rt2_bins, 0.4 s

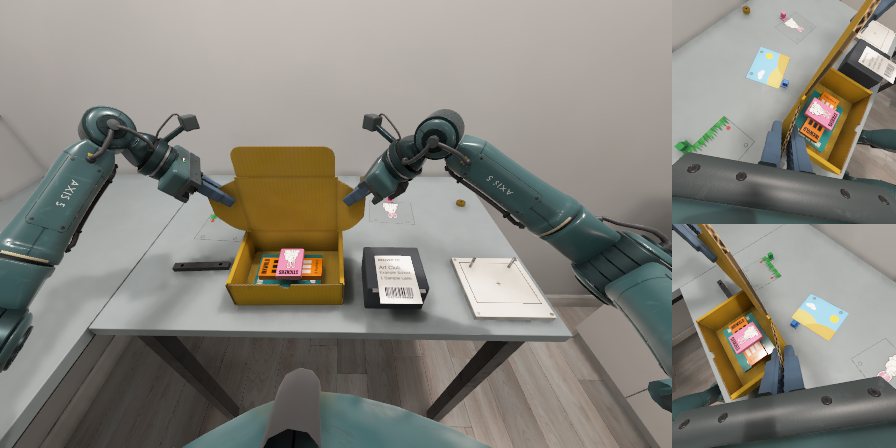R 540 -93 179, 35 55 -76, 85 -53 1, 4. L 576 163 175, 17 -61 -77, -96 -27 0, 8. Base. Head -7 41. Camera 112 -10 488, 75 -9 -66, -12 -99 0

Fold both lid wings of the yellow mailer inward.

0 123 133 128 129 129 69 236 122 125 128 128 126 188 245 128 128 128 128 128
